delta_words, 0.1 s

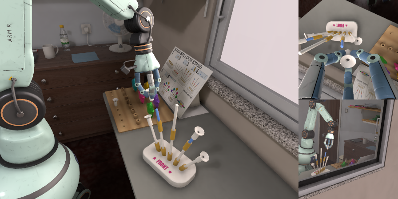R 17 367 588, 19 96 -20, -19 24 95, 12, tips 0 -15 147, 12 7 147, -11 6 146. Base. Camera 652, 2 56 83, 100 -3 0

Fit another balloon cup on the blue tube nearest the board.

R right 11 up 1 near 14 tipnear 1 tipright 1 close 12t500509496i489492494m509494495 B500500500
